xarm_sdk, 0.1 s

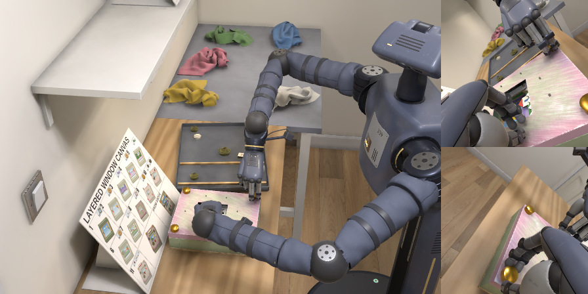R 442 -63 86, 0 0 -100, 25 97 0, 18, tips 15 30 124, 24 63 126, 6 62 125, -10 41 57, -22 41 52. L 578 72 86, -2 -26 -96, 9 96 -26, 3, tips 15 -38 124, 24 -56 125, 6 -56 125, -10 -40 67, -22 -39 60. Base. Camera 624 1170 1165, -5 -81 -59, -100 7 -2
right.set_servo_cartesian([442.2, -63.3, 85.9, 179.9, 0.3, 165.8])
right.set_gripper_position(158)
right.move_thumb(15.1, 29.6, 124.4)
right.move_index(23.8, 62.5, 125.6)
right.move_middle(5.9, 62.4, 125.4)
right.move_ring(-10.2, 41.4, 56.7)
right.move_little(-21.6, 40.6, 51.6)
left.set_servo_cartesian([578.0, 71.8, 85.5, -164.7, 0.3, 174.6])
left.set_gripper_position(25)
left.move_thumb(15.1, -38.3, 123.7)
left.move_index(24.1, -56.3, 125.1)
left.move_middle(6.3, -56.0, 124.9)
left.move_ring(-9.8, -40.2, 66.6)
left.move_little(-21.6, -39.1, 59.8)
base.move(0.0, 0.0, 0.0)

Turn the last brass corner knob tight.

right.set_servo_cartesian([445.3, -63.3, 84.8, 179.9, 0.2, 151.3])
right.set_gripper_position(27)
right.move_thumb(16.0, 41.1, 121.5)
right.move_index(22.5, 55.6, 124.3)
right.move_middle(6.4, 56.8, 123.2)
right.move_ring(-10.1, 43.3, 55.8)
right.move_little(-21.5, 41.5, 50.6)
left.set_servo_cartesian([578.0, 74.1, 70.6, -165.0, -0.2, 174.6])
left.set_gripper_position(197)
left.move_thumb(13.1, -19.3, 127.7)
left.move_index(24.0, -56.8, 125.5)
left.move_middle(6.3, -55.8, 125.1)
left.move_ring(-9.9, -40.2, 66.7)
left.move_little(-21.5, -39.1, 59.9)
